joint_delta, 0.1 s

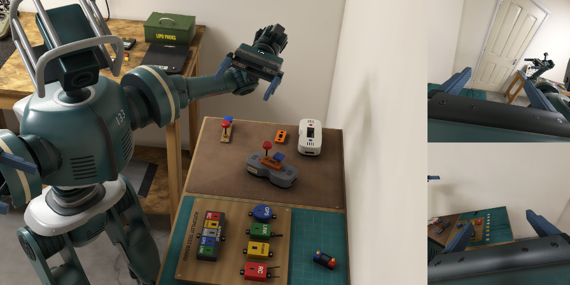R joints 24 69 59 139 -64 90 20, 262 -280 460, 79 54 -29, 58 -81 8, 110. L joints 29 76 19 116 -37 61 -15, 351 247 496, 36 -93 -7, -91 -37 19, 110. Torso joints 412. Base. Camera 1061 -573 1162, -55 57 -61, 71 70 1

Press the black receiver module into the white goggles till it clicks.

R501503500501501499503500 L495496509500497503503500 B510496486
